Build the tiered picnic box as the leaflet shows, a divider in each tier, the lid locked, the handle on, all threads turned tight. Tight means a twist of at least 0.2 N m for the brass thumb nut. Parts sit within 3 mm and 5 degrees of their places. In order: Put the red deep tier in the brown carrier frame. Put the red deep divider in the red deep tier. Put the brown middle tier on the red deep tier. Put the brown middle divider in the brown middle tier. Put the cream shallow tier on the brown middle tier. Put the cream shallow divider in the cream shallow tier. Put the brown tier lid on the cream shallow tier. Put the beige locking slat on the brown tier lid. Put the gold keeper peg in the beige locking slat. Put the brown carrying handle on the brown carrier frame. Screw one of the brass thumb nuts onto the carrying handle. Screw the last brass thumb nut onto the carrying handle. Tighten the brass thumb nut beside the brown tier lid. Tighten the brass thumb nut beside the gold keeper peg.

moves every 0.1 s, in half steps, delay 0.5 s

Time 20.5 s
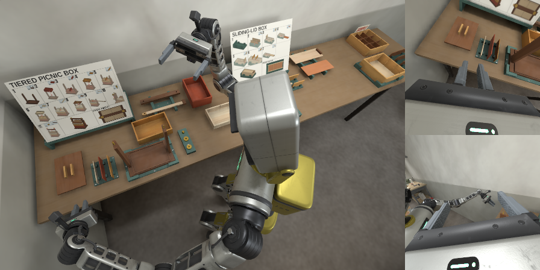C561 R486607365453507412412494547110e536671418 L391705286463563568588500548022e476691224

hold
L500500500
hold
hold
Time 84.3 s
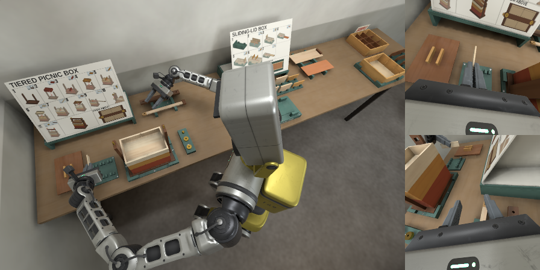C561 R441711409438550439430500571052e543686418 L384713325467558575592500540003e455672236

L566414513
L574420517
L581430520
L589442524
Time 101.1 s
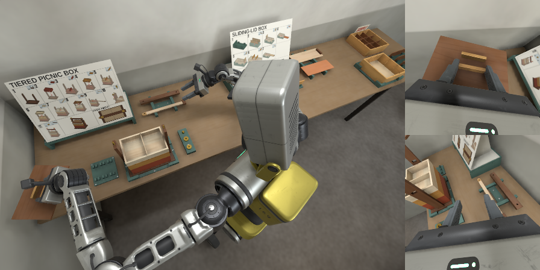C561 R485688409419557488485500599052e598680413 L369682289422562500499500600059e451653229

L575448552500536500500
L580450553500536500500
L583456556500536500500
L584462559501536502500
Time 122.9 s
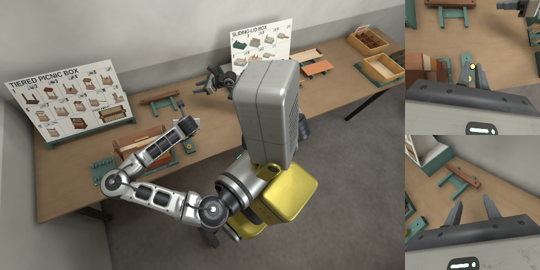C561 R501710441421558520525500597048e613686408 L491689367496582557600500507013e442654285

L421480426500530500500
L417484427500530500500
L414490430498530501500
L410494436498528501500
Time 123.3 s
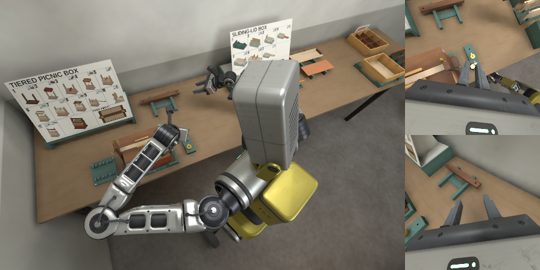C561 R501710441421558520525500597048e613686408 L482679350512582556598500479013e441650258

L407500439498528501500
L403506447498530501500
L399512455500532500500
L399518472500534500500e478502541
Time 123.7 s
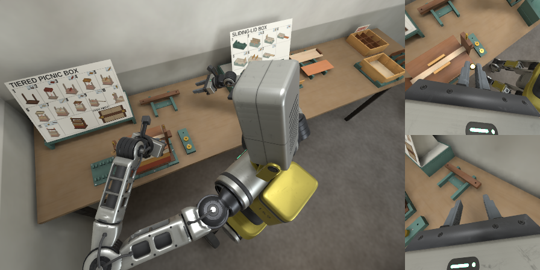C561 R501710441421558520525500597048e613686408 L466674334525582552590500457013e447651237

L401526490498534501500e469502568
L412534516498536501500e467504592
L430538542499536503500
L451534555499532503500
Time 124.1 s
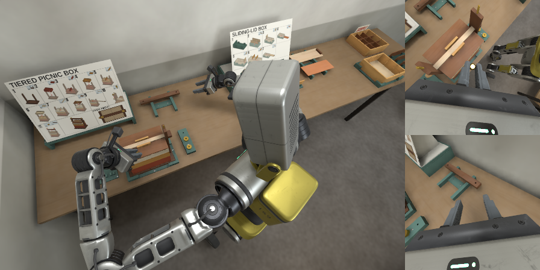C561 R501710441421558520525500597048e613686408 L446673321536582545578500438013e449652232

L471530557496526501500
L485522548496518501500
L494514532499510503500
L498508518501504502500
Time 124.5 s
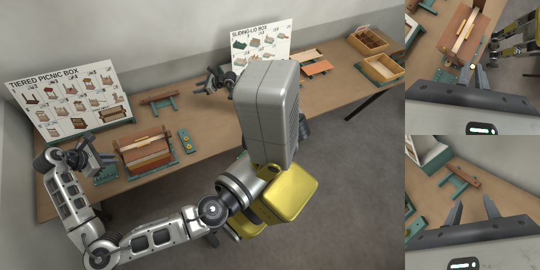C561 R501710441421558520525500597048e613686408 L425677319547581535559500420013e443653246

hold
hold
hold
hold
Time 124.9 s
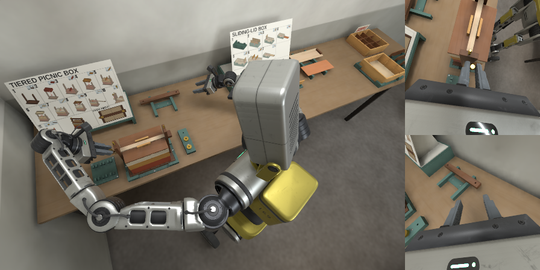C561 R501710441421558521525500597048e613686408 L418683330553582524542499409013e440653268

L501508502
L501514502501500497500
L501514502
L501512502
L500510500
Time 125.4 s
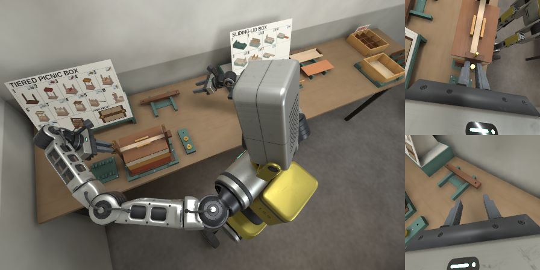C561 R501710441421558520525500597048e613686408 L418684332553582523540500408013e440653271

L500508500
L500506500
hold
hold
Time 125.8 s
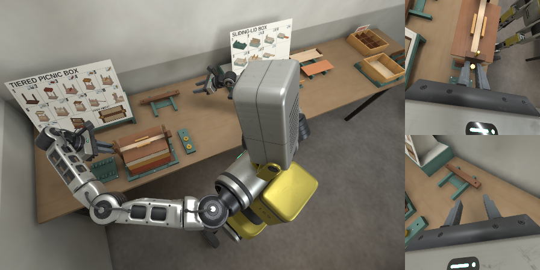C561 R501710441421558520525500597048e613686408 L418686332554581523540500408013e440654271

hold
L500504500
L500508500
L500512500
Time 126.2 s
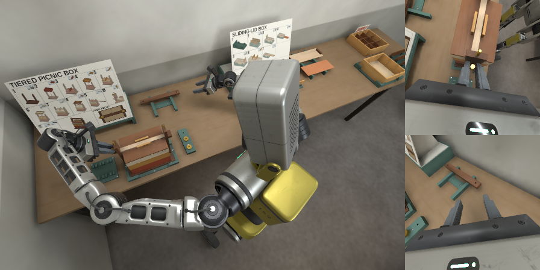C561 R501710441421558520525500597048e613686408 L418688332554581523540500408013e440655271

L500514500
L500512500
L500508500
hold
hold
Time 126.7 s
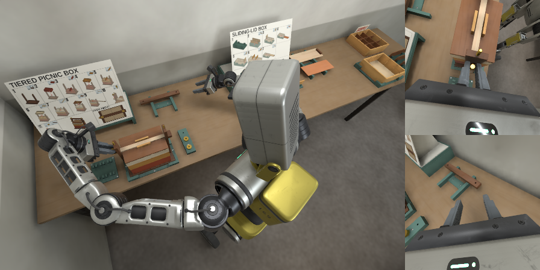C561 R501710441421558520525500597048e613686408 L418689332554581523540500408013e440655271

L500502500500500500510
hold
L500502500
hold
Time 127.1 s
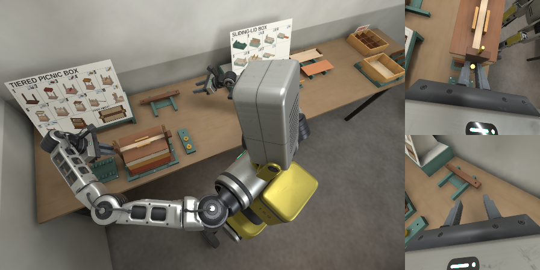C561 R501710441421558520525500597048e613686408 L418691333554581523540500408013e440656270

L497494499
L495482498
L490464497500500500521
L485442495
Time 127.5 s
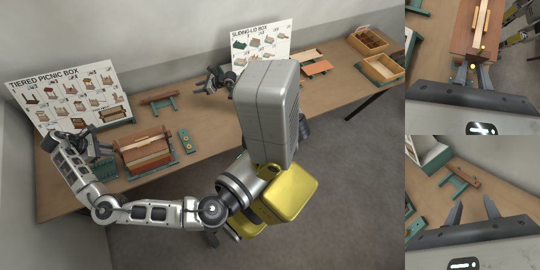C561 R501710441421558520525500597048e613686408 L418692333553581523540500408023e440656270

L492424494501494497500
L507412495504486492500
L527414499505478490500
L552428503508472487500
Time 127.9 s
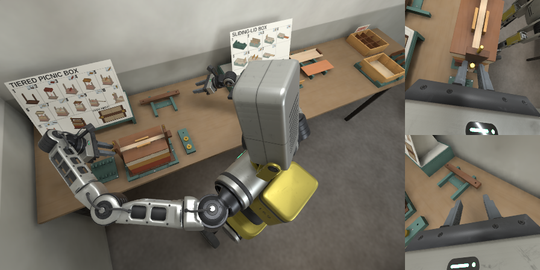C561 R501710441421558520525500597048e613686408 L417689332554581523540500408023e440655271

L573444504510470486500
L589460499511468483500
L599476491512468485500
L603488481512472487500
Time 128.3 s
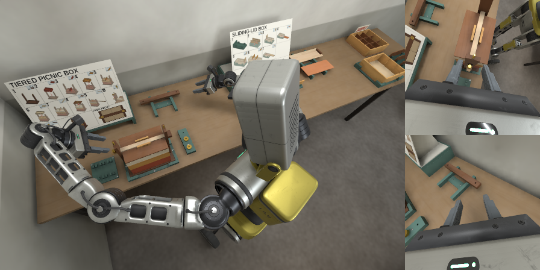C561 R501710441421558520525500597048e613686408 L417672331554579529547500412044e440649272

L603498473512474487500
L595506469511476488500
L580510468509478490500
L562514470510482492500
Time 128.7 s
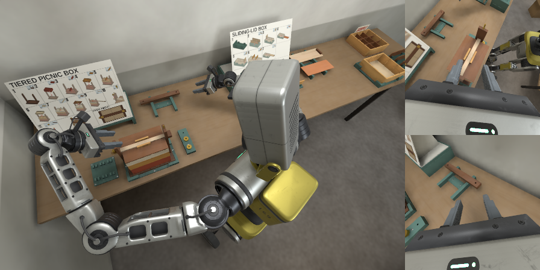C561 R501710441421558520525500597048e613686408 L433661331553571547566500425044e441651254

L543514477509486495500
L526512484505492496500
L514508493501496497500
hold
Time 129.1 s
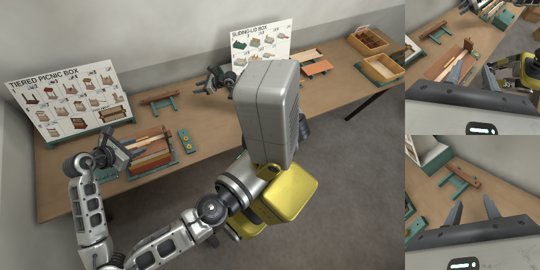C561 R501710441421558520525500597048e613686408 L454661325547563562579500439044e450652230

hold
hold
B501500504
B503500516
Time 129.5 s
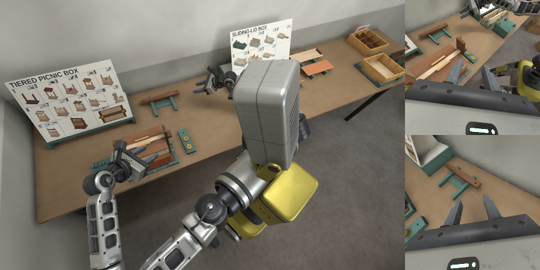C561 R501710441421558520525500597048e613686408 L462663321543558569585500447044e460649216

B506500533
R497500499 L499500498 B508500548
R496500499 L499500496 B510501559
R497500499 B511501565
B511501566
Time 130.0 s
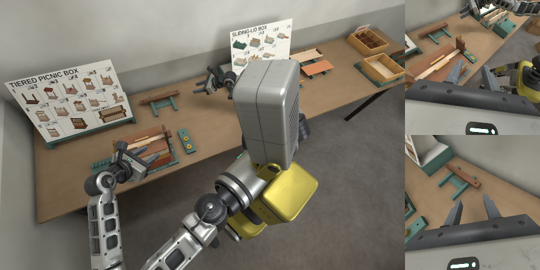C561 R500710441421558520525500597048e612686408 L463664320543558569585500448044e461649215

B510500561
B509500552
B506500538
B503500521
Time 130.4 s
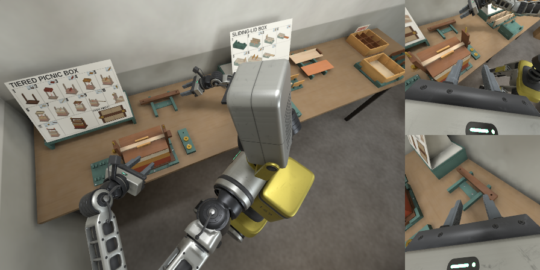C561 R479710433419558509512500599048e594686416 L458664309533558574591500459044e471649205

R503498501 L501500502
R503500503
hold
R500500500
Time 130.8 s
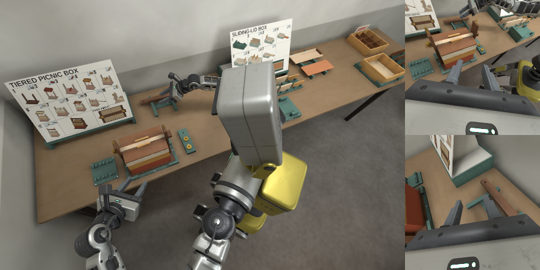C561 R452710418419558494493500600048e568686422 L454664292519558579597500477044e486649192

L500500500
hold
hold
R501504510500496500500
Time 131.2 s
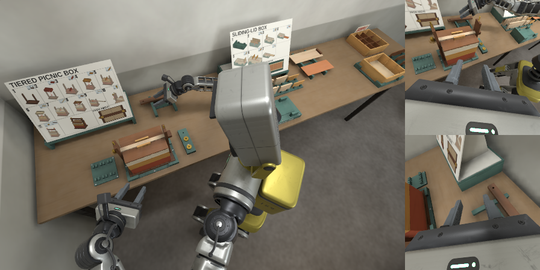C561 R447710415419558491490500599048e563686423 L454664289516558580598500480044e489649190

R504510524499492498500
R506520547501486496500
R509530567502480493500
R511534581502476493500
R512534583502474495500
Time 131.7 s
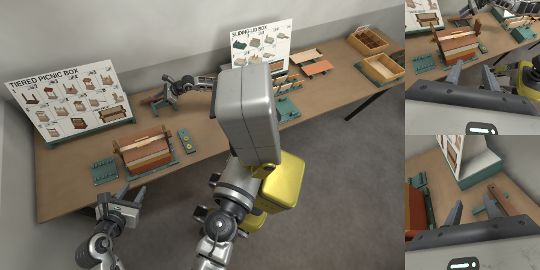C561 R447710415419558491489500599048e563686423 L454664289516558580598500480044e489649190

R510530571502476495500
R509524556502480495500
R505516539503488497500
R504510524502494499500
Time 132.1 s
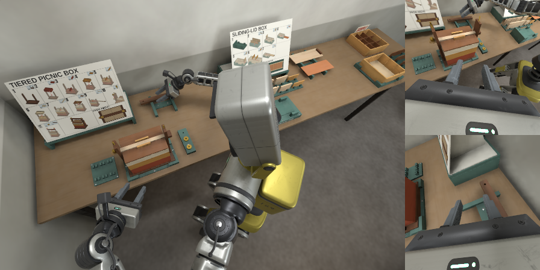C561 R449715427423561482477501597048e563684424 L454664289516558580598500480044e489649190

hold
hold
R500502500
hold
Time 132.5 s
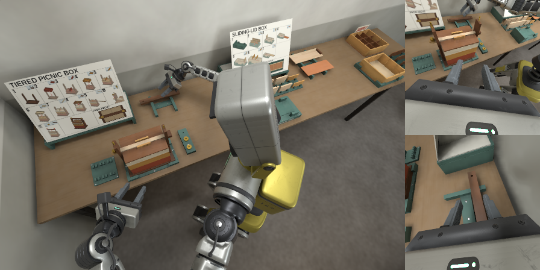C561 R451721440429563471463501593048e554684422 L454664289516558580598500480044e489649190

hold
R497506499
R492514496
R487526494502498499500
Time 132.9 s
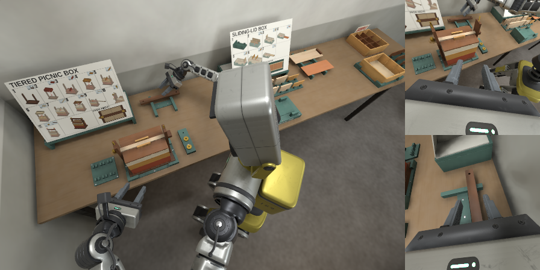C561 R451722443429564469460500592048e552683422 L454664289516558580598500480044e489649190

R485534493
R485534493
R487530494
R490522497
